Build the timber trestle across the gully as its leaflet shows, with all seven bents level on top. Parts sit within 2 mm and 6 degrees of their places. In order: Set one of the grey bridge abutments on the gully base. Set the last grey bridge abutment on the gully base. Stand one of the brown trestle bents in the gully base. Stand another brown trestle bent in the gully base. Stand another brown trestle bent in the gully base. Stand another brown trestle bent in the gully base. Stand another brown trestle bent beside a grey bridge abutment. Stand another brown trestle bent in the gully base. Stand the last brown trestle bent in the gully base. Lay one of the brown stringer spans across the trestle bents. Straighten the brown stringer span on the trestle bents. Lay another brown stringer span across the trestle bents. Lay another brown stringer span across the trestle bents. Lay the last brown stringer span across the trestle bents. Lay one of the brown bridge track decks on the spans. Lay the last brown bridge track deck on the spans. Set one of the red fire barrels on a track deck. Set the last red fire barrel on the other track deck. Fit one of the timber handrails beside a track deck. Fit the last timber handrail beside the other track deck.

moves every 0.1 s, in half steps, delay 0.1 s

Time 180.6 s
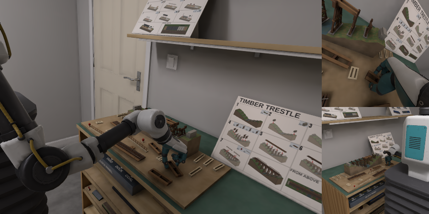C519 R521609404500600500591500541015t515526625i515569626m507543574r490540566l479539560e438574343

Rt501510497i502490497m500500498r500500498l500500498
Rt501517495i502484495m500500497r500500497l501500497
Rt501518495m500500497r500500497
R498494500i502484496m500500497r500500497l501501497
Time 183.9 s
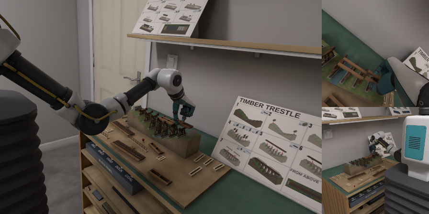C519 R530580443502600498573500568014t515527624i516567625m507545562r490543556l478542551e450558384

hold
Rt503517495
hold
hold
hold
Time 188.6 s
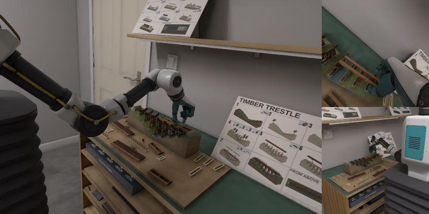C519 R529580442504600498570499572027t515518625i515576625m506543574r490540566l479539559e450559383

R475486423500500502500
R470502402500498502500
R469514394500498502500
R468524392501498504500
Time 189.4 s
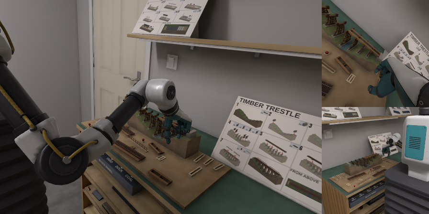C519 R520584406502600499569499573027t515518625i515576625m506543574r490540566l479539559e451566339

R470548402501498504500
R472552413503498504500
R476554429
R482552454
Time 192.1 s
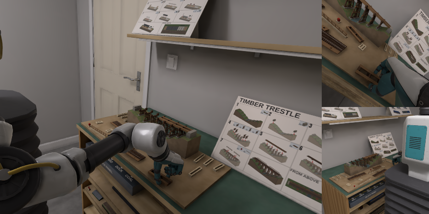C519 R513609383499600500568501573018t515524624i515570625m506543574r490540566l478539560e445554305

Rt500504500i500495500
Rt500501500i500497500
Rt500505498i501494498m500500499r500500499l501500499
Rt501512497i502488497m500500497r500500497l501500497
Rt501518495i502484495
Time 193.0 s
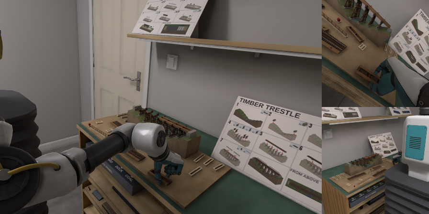C519 R513609383499600500568501573013t515527624i515566625m506544570r490540562l479540556e445554305

R500470502
R498464502m500500497r500501497l500500498
R498460502
R498466502m500500497l500500498
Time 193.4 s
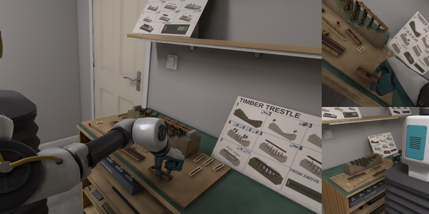C519 R513604383500600500568501573013t515527624i515566625m507544567r490540559l479540554e447549302

R498480500
Rt502517495m500501498r499501499l500501499
hold
R498498502
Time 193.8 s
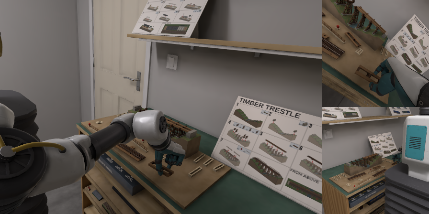C519 R513600383500600500568501573013t515527624i515566625m507544564r490541557l479540552e450544300

R499496504t502516496m500501499r500501499l500501499
R498484511
R498468523
R496456549
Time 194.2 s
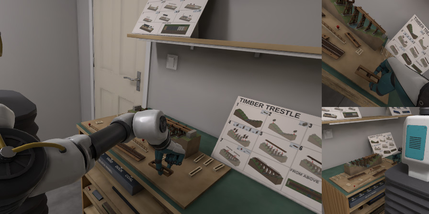C519 R513599384499600500568501573014t515527624i515566625m507545562r490542556l478542551e450544300

R492452574502502500500
R491450597
R491452605500502500500
R490456613500502502500
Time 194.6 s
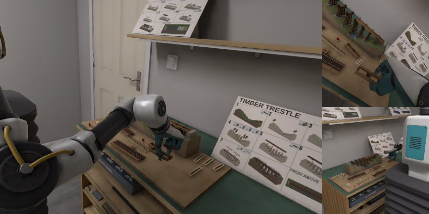C519 R512591396500600501569500573014t515527624i515566625m507545562r490542556l478542551e449558314

R488460615500504502500
R488464613
R488466613500502500500
R486468614500502500500
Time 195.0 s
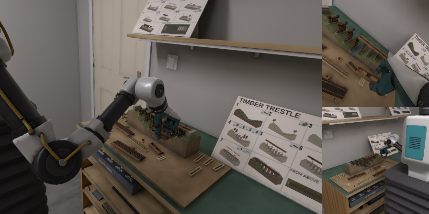C519 R510583418498600501570500571014t515527624i515566625m507545562r490542556l478542551e444571350

R486470614
R486474614502502500500
R488476613502504500500
R488480615
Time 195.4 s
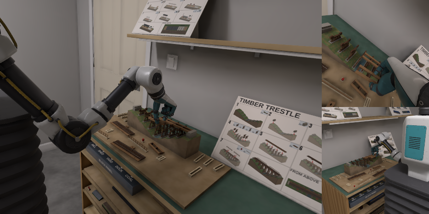C519 R508578440498600502571501571014t515527624i515566625m507545562r490542556l478542551e439569379

R488486611502504500500
R488496601
R489506585
R493518554
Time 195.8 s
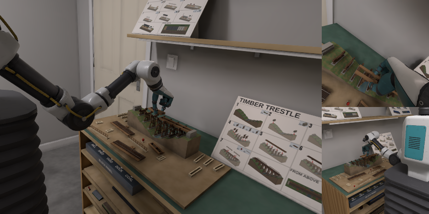C519 R506576462497600503572501569014t515527624i515566625m507545562r490542556l478542551e435560397

R494524525
R497516507
hold
R498498498
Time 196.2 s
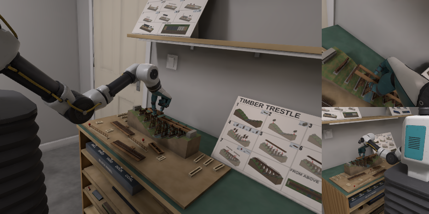C519 R505580469497600503572500569014t515527624i515566625m507545562r490542556l478542551e433558401

hold
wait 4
R496496499
hold
hold
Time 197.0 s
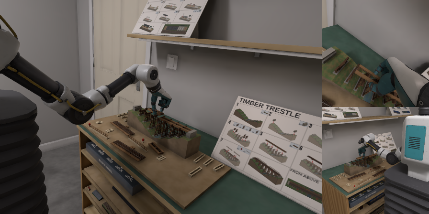C519 R505580469497600503572500569014t515527624i515566625m507545562r490542556l478542551e433558401

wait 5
R494498501500498500500
R492502501
R494504501
R496504501
R498502498
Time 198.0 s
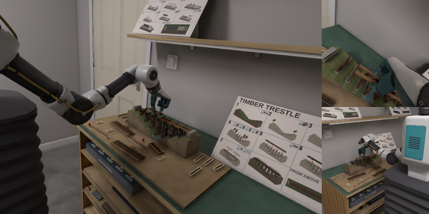C519 R505581469497600503572500570014t515527624i515566625m507545562r490542556l478542551e433558401

R498502498
R498502498
R496502501
R496504501
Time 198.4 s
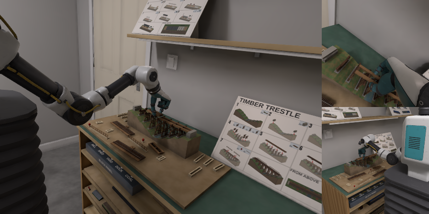C519 R505582469497600503572500570014t515527624i515566625m507545562r490542556l478542551e432559400

R496504501
R498506498
R498506498
R498504498
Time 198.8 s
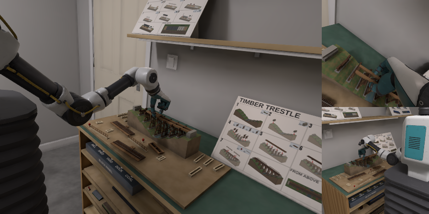C519 R504584469497600503572500570014t515527624i515566625m507545562r490542556l478542551e432559400

R498502500
hold
hold
Rt501513497i502488497r500501500
Rt500504499i500496499r500501500
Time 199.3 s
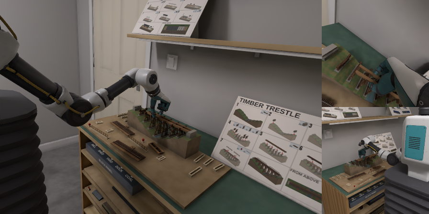C519 R505585469497600503572500570015t515526624i515567625m507545562r490543556l478542551e432559400

Rt500499500i500501500r500499500
Rt500497500i500503500r500499500
Rt500495500i500505500
Rt500494500i500506500m500499505r500499504l500498504
Rt500496500i500504500m500498507r500499503l500499503
Rm500498507r500499507l501498506
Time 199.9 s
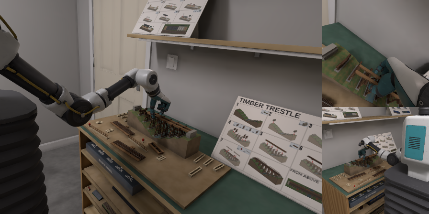C519 R505585469497600503572500570022t515521624i515572625m507545564r490542557l478541552e432559400

Rm500500506l501500503
Rm500500505l500500503
Rr500500502l500500502
Rr500500502
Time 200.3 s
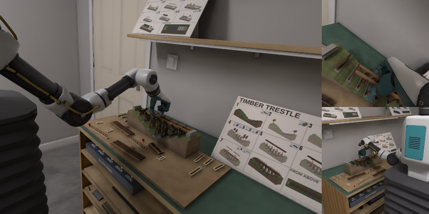C519 R505585469497600503572500570024t515519624i515574625m507543573r490540564l479540557e432559400

R496492501
R496480501l500500501
R498464498t500498500i500502500
R498456488
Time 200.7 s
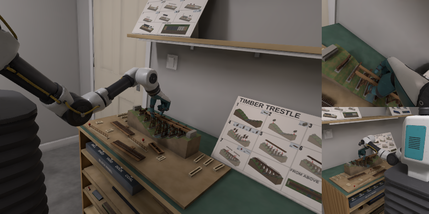C519 R505583469497600503572500570024t515519624i515574625m507543574r490540566l478540559e432559400

R499458472498504498500t500499500
R501468443498510498500
R503480418498514498500
R504496400498516498500
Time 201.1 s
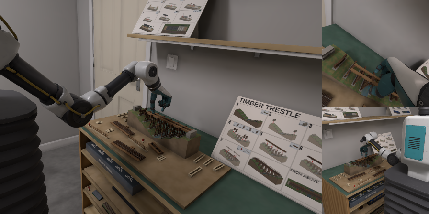C519 R505577462498600502575500567027t515518624i515576625m507543574r490540566l478540559e433560399

R505508394498516498500
R505524396498516500500
R506538402496516499500
R504558412496516499500
